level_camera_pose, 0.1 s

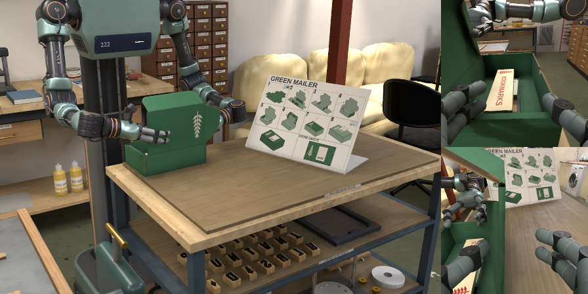R -189 479 1472, 84 27 47, 50 -3 -87, 51, tips 0 -36 146, 12 32 147, -12 32 147. L -118 538 1671, -79 19 -58, -57 11 82, 65, tips 0 41 145, 12 -40 147, -12 -41 146. Base. Camera 636, 0 33 94, 100 0 0
R453620618584527547550497413051t500500500i500500500m500500500 L470634668421519442443511582065t500500500i500500500m500500500 B500500500

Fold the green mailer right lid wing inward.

R455620615584527547550497413049t500503500 L471638668421521442443511581068t500503501
